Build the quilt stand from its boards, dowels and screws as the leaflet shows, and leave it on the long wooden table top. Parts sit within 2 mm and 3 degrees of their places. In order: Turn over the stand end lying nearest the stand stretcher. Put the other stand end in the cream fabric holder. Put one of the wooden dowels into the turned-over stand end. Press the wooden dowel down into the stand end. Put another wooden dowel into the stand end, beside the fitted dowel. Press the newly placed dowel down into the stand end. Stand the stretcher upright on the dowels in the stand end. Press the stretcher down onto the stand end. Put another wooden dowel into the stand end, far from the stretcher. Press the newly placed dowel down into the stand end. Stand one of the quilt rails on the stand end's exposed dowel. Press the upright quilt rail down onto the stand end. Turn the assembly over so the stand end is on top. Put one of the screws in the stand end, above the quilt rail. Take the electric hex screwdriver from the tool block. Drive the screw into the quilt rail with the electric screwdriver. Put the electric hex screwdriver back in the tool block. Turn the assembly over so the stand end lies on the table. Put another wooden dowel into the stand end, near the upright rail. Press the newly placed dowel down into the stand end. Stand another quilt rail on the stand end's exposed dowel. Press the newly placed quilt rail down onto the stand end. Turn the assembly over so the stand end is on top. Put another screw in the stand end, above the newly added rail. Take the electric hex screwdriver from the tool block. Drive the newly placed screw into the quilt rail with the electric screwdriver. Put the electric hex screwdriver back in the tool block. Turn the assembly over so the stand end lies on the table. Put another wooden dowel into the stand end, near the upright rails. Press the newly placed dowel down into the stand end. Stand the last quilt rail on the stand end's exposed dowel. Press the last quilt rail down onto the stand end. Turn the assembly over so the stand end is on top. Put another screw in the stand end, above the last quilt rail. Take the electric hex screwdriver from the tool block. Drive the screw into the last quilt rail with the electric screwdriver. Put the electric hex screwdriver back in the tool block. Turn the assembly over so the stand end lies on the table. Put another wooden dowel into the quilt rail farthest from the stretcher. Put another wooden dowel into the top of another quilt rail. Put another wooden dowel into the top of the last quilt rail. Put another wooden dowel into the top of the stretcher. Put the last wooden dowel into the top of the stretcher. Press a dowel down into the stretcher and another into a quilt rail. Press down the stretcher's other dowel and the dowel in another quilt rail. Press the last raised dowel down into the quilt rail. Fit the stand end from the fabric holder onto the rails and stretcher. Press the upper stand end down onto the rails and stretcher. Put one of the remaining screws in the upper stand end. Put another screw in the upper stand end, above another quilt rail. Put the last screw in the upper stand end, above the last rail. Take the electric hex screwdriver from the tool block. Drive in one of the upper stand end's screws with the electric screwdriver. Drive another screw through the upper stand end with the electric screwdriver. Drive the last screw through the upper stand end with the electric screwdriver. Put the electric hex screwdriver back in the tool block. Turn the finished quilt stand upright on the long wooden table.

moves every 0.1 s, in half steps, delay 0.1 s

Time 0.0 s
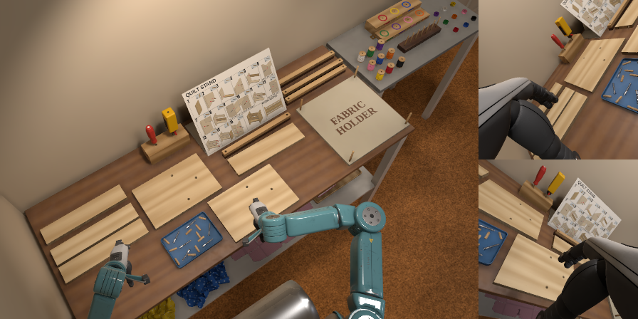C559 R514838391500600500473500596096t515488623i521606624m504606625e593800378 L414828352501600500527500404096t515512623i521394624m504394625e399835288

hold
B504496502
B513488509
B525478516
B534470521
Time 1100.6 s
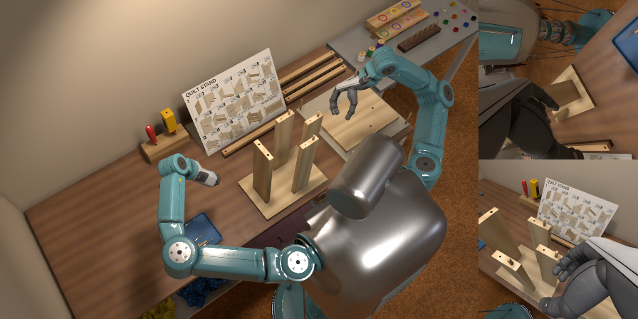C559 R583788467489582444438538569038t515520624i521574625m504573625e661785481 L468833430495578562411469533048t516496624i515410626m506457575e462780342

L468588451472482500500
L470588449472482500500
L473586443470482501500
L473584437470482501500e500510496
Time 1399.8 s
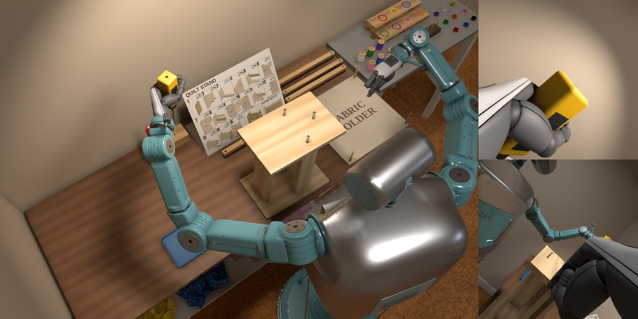C559 R607785480461587469432450447000t521544580i517548625m506544575e677784456 L456739454564497577577503436000t516463620i521448622m505461617e467799359

B458530499
B465524499
B476517499
B489508499
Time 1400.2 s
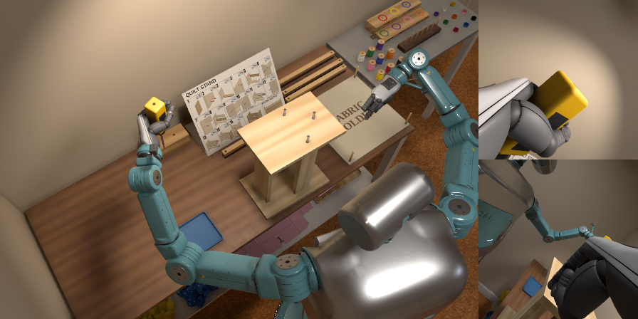C559 R602785459461587469431450447000t521544580i517548625m506544575e673784437 L451739433564496577577503436000t516463620i521448622m505461617e462799341

hold
hold
hold
hold
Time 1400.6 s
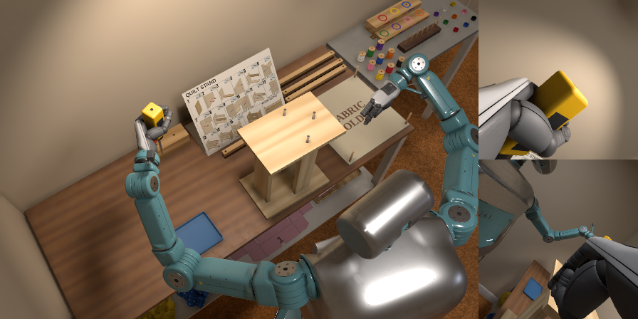C559 R602786458461587469431450447000t521544580i517548625m506544575e673784437 L451739434564497577577503436000t516463620i521448622m505461617e462799341

hold
hold
hold
hold
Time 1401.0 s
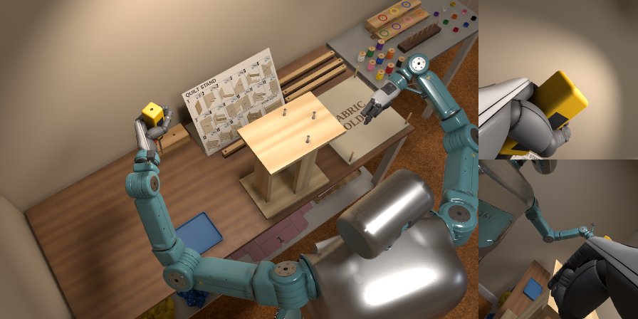C559 R602785458461587469431450447000t521544580i517548625m506544575e673784437 L451739433564497577577503436000t516463620i521448622m505461617e462799340

hold
R485500511498510498500 L518498506498504500500
R468502527498520498500 L537500515498508500500
R450504542496532498500 L562502527498514502500
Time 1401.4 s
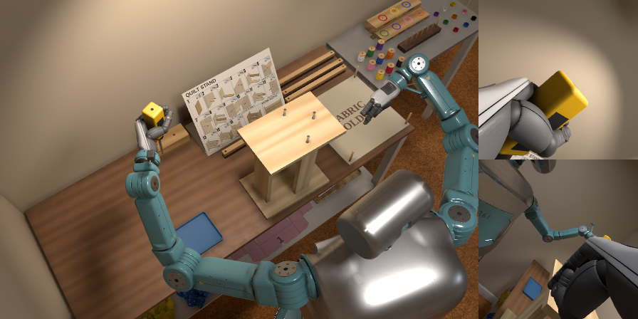C559 R599785459460587470429450451000t521544580i517548625m506544575e671784437 L453739433566497575576502434000t516463620i521448622m505461617e462799342

R439504551492542497500 L579502537498518502500
R431504558490550495500 L597502544498522500500
R426504562492552495500 L602502547498524500500
R424504564492554495500 L604502549500524500500
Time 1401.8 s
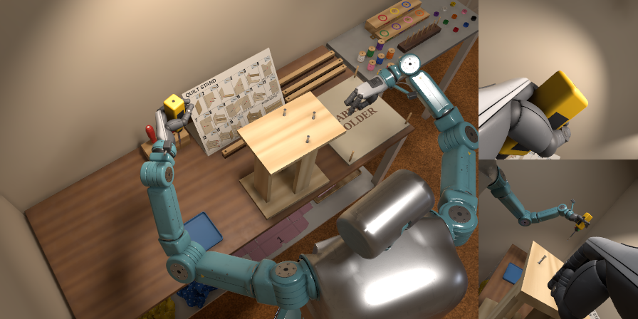C559 R586786470455587478416451477000t521544580i517548625m506544575e667783439 L471739441575498566566501425000t516463620i521448622m505461617e465800350

R422506566492556495500 L604504549500524500500
R422506566492556497500 L606504549498524500500
R426508562492552497500 L606502547498524500500
R446520546494538497500 L604504549498524500500
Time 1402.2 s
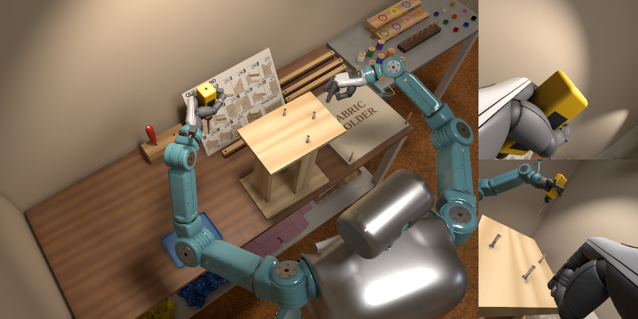C559 R570788484452587491412454514000t521544580i517548625m506544575e660780440 L493740451586497552552501414000t516463620i521449622m505461617e471800362

R468532525498524500500 L604504549498522500500
R487534511500512500500 L606502549498522500500
R498528504 L608502549500524500500
R500516500 L606502549500524502500
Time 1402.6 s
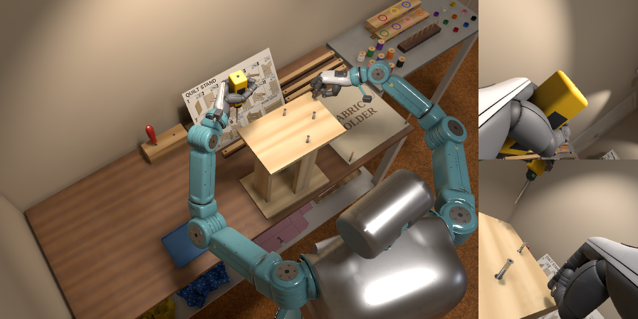C559 R564794490452588496415455528000t521544580i517548625m506544575e658782441 L516741461593497536536500407000t516463620i521449622m505461617e481799375

R500506500 L604504549498522502500
L604504547498522500500
L603504545500522500500
L585510537500518500500e543480534
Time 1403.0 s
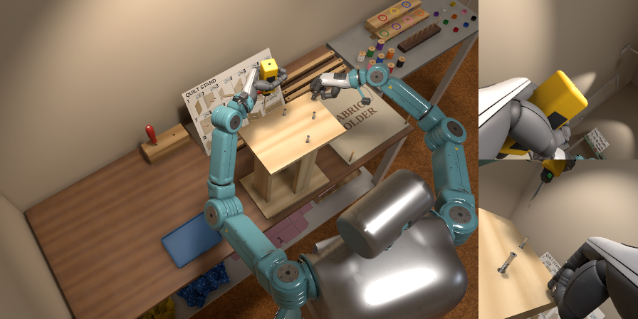C559 R564795490452588496415455528000t521544580i517548625m506544575e658783441 L538742471598497520520499402000t516463620i521449622m505461617e494795387

L560518527498512500500e523484518
L527522514500506500500e508498505
L508520505500502502500
L500514500
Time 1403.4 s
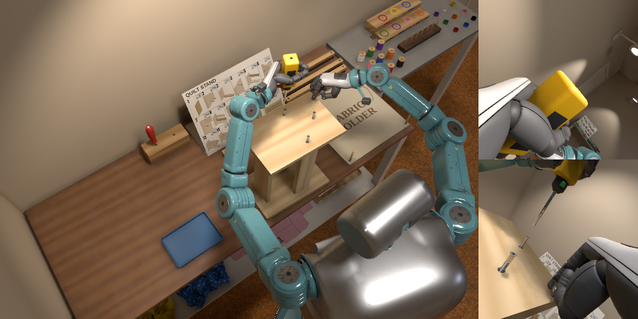C559 R564795490452588496415455528000t521544580i517548625m506544575e658783441 L549746475599496512512499401000t516463620i521449622m505461617e497794389

hold
L500500500
hold
hold
R500506500
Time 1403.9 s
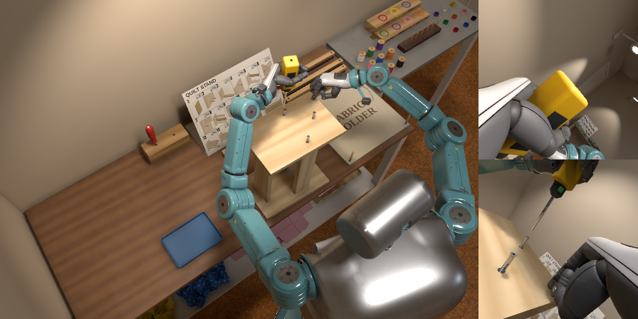C559 R564795490452588496415455528000t521544580i517548625m506544575e658783441 L549747476599497512512499401000t516463620i521449622m505461617e497795389

R500510500
R500512500
R500512500
R500514500
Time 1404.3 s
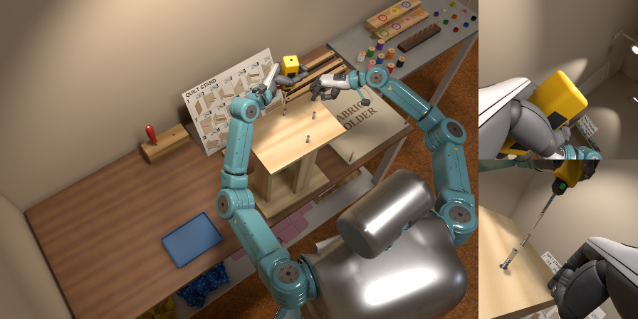C559 R564797490452588496415455528000t521544580i517548625m506544575e659784440 L549747475599497512512499401000t516463620i521449622m505461617e497795389

R500518498
R500522500
R498524500
Ri500498499
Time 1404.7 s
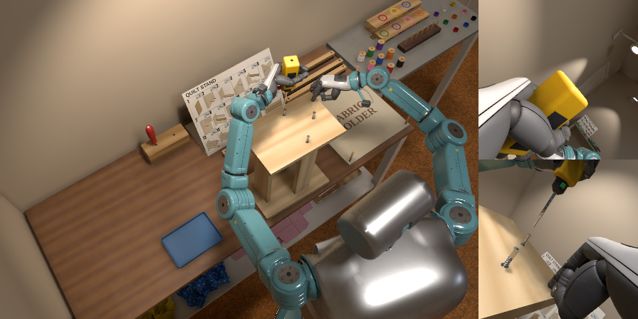C559 R564797490451587497416453527000t521544580i517550625m506544575e659784440 L549747475599497512512499401000t516463620i521449622m505461617e497795389

hold
Ri500499500
Ri500501500 Lt498482494i498521489
Ri500499500
R498526502i500498499
R496532502i501495498
R496534502i501496499
Ri501495498
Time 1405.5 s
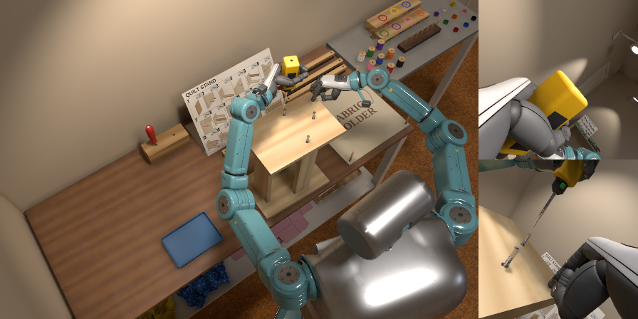C559 R564797490450587497416453527000t521544580i517550625m506544575e659785440 L549747475599497512512499401000t516463620i521450621m505461617e497795389

hold
R496534500
Ri500498499
Ri500499500
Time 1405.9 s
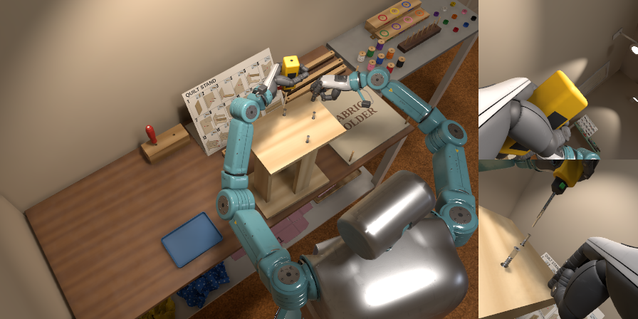C559 R564797490450587498416452527000t521544580i517550625m506544575e659785440 L549747475599497512512499401000t516463620i521450621m505461617e497795389

R498538500i501494498
R496540502i501493497
Ri501493497
R496540502497500494500i501492497
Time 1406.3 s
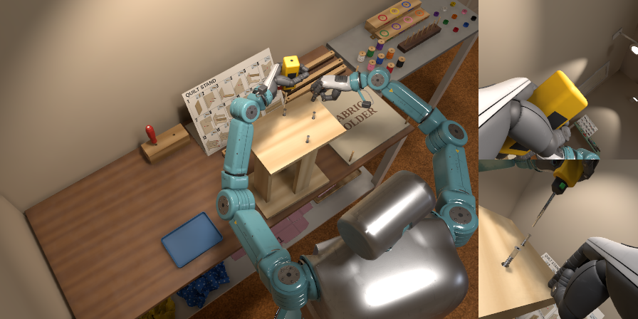C559 R564797490450586498417452527000t521544580i517550625m506544575e660785440 L549747475599497512512499401000t516463620i521450621m505461617e497795389

Ri501492497
Ri502491496
Ri502490496
Ri502489495 L500502504500500500500
Ri502488495 L500504502
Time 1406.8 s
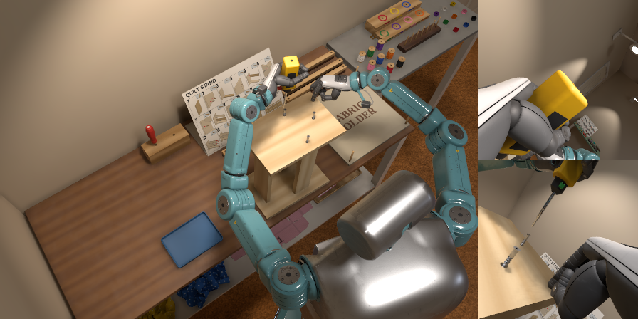C559 R564797490449586498417452528000t521544580i517549625m506544575e660785440 L549747475599497512512499401000t516463620i521450621m505461617e497795389

Ri501492497 L500506502500500500500
Ri502486494 L499508506500500498500
Ri501489495 L501508506
Ri502487494 L501510506
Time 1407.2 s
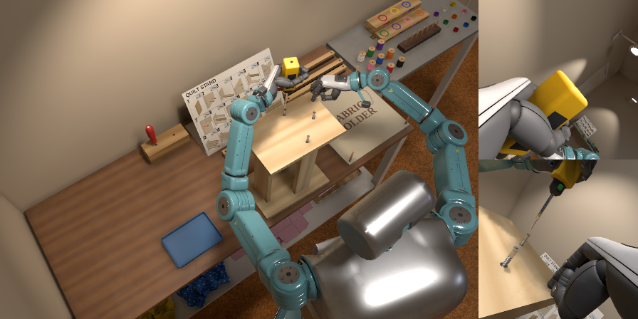C559 R564797490449586498417452528000t521544580i518549625m506544575e660785440 L549748475599495512512499401000t516463620i521450621m505461617e497797389

L499510506500500500500
Ri501486494 L499510506
Ri498484493 L500506504
Ri498488494 L500504502
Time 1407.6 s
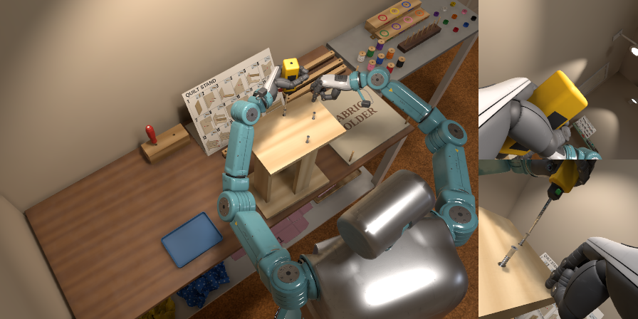C559 R563797489449586497417452528000t521544580i517546624m506544575e659785440 L549750475599495512512499401000t516463620i521450621m505461617e497798388

Ri503488494 L499504506498500500500
hold
Ri502490495
Li498519491
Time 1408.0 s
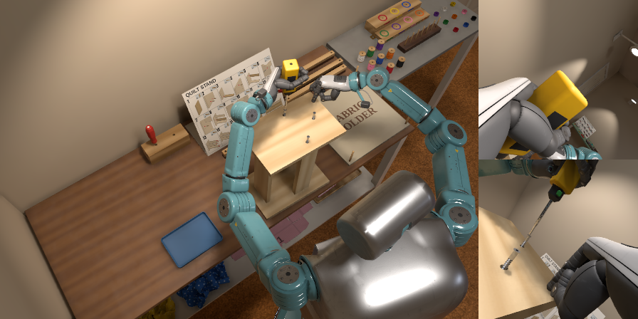C559 R563797489450586498417452528000t521544580i518545624m506544575e659785440 L549750475599494512512499401000t516463620i521450621m505461617e497798388

Ri503488494
hold
Ri503487494
L501502508
L501502510
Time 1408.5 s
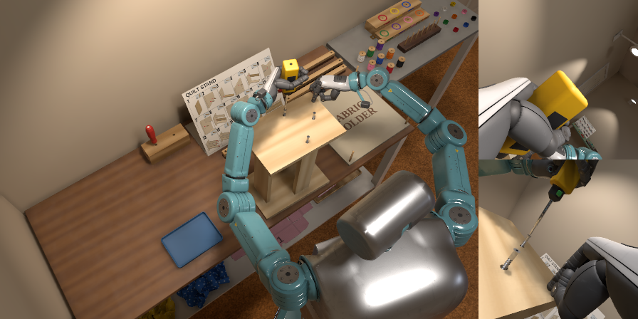C559 R563797489450586498417452528000t521544580i518545623m506544575e659785440 L549750475599494512512499401000t516463620i521449622m505461617e498798388

Ri502489495 L501502510
Ri502490495
hold
Ri502491495
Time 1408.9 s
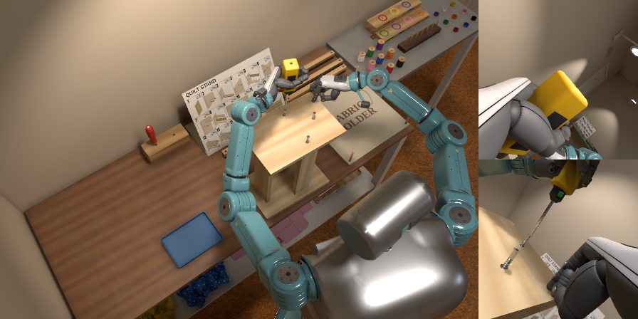C559 R563797489450586498417452528000t521544580i518545624m506544575e659785440 L549750476599494512512499401000t516463620i521449622m505461617e498798389

hold
Ri501489495 L500502504
Ri499488495 L498502500
Ri499490495 L496504500
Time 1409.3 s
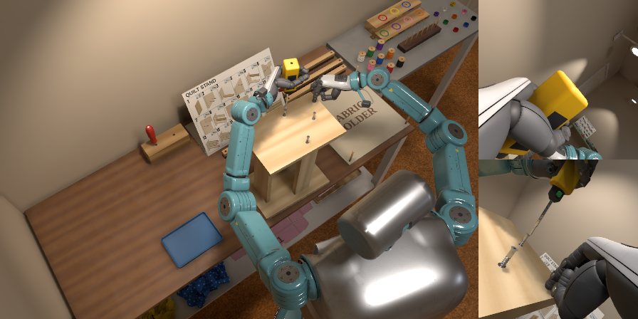C559 R563797489450586498417452528000t521544580i518544623m506544575e659785440 L549750475599494512512499401000t516463620i521449622m505461617e498798389

Ri503490495 L496504504
hold
Ri503490495 L500502504
hold
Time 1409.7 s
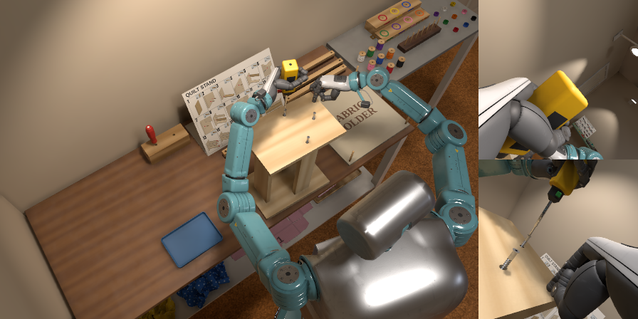C559 R563797489450586498417452528000t521544580i518543623m506544575e659785440 L549751475599494512512499401000t516463620i521449622m505461617e497799388

hold
hold
hold
hold
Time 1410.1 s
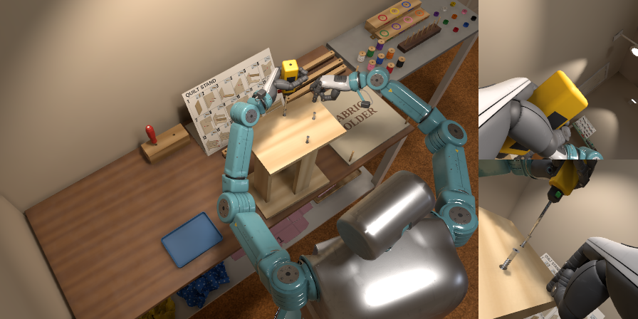C559 R563797489450586498417452528000t521544580i518543623m506544575e659785440 L549751475599494512512499401000t516463620i521449622m505461617e497799388

L501502508
hold
L501504506
Ri502491496
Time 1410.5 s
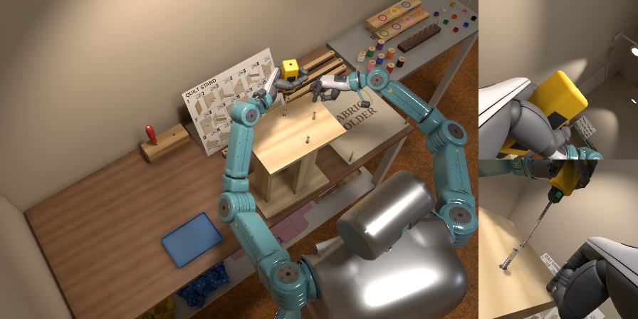C559 R563797489450586498417452528000t521544580i518543623m506544575e659785440 L549751475599494512512499401000t516463620i521449622m505461617e498799388

L499506506
Ri502493496 L499506506
Ri502492496 L499508506
Ri501493496
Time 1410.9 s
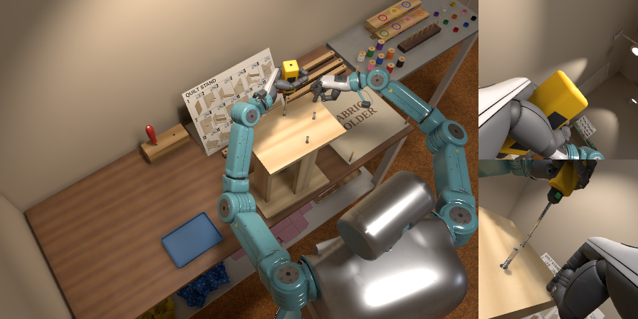C559 R564797489450586498417452528000t521544580i518543623m506544575e659785440 L549752475599494512512499401000t516463620i521449622m505461617e498799388

Ri500495497
Li498521490
hold
hold
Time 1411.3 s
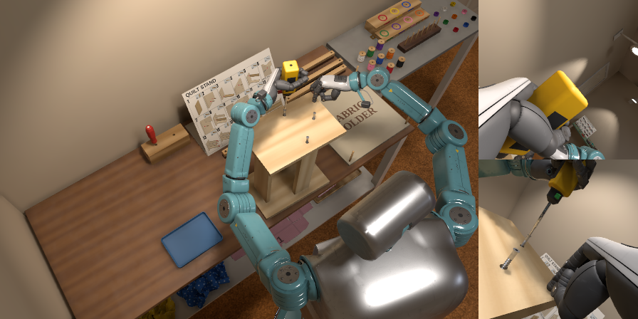C559 R564797489450586498417452528000t521544580i518544623m506544575e659785440 L549752475599495512512499401000t516463620i521449622m505461617e498799388

hold
Ri501494497 L497504506
Ri501493497 L497506506500500498500
L497510506
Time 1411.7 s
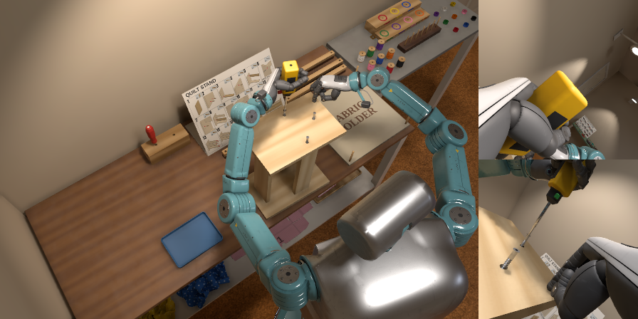C559 R564797489450586498417452528000t521544580i518544623m506544575e659785440 L549752475599494512512499401000t516463620i520448622m505461617e498799388

Ri501492496 L497512506498500498500
Ri502491495 L497514508498500498500
Ri502490495
Ri502491496
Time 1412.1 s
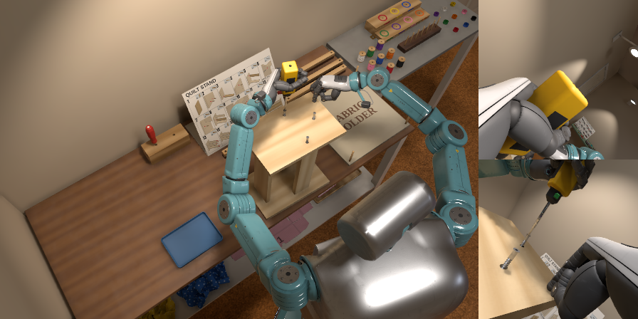C559 R564797489450586498417452528000t521544580i518544623m506544575e659785440 L549752475599494512512500401000t516463620i521448622m505462617e497800388

L499512508
Ri502490495
Ri503490495
L497516508498502496500
